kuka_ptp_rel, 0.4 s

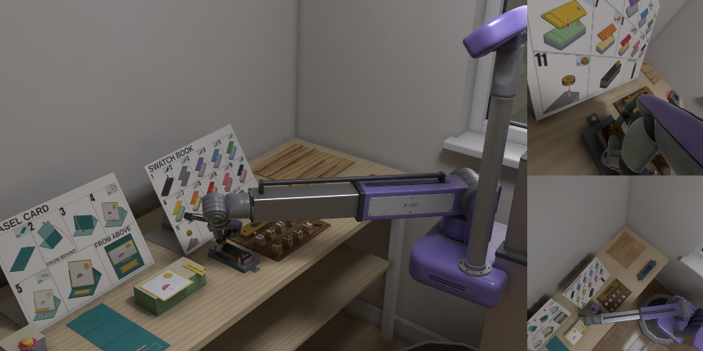R joints -46 92 283 -35 -107 110, 633 455 31, 1 0 -100, 35 -94 0, 3, tips 17 31 104, 18 65 105, 7 33 72, -8 30 66, -17 31 58. Torso joints 500. Base. Camera -493 1775 1135, 53 -72 -45, -81 -59 0

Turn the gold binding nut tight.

PTP_REL {A1 0.49, A2 -0.07, A3 16.6, A4 2.25, A5 -4.52, A6 7.36}
GRIP(4.5)
SET_thumb({thumb_x -1.2, thumb_y -4.3, thumb_z 1.5})
SET_index({index_x -0.5, index_y 4.6, index_z 1.3})
SET_ring({ring_x -0.7, ring_y -0.3, ring_z 1.7})
SET_little({little_x -1.6, little_y -0.1, little_z -1.0})
